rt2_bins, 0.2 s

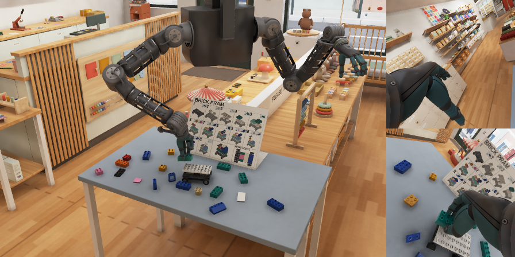R 269 -274 106, 15 0 -99, -82 56 -13, 25, tips 15 26 124, 24 66 125, 6 67 125, -10 42 56. L 449 437 467, 34 -1 -94, -94 0 -34, 96, tips 15 12 123, 21 -106 124, 4 -106 125, -13 -107 122. Base. Camera 1733 -706 959, -86 28 -42, 32 95 -2

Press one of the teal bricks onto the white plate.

0 133 141 123 129 125 136 227 128 128 128 128 128 128 128 128 128 128 128 128 128 128 128 128 128 128 0 128 128 128 128 128 128 128 128 128 128 128 128 128 128 128
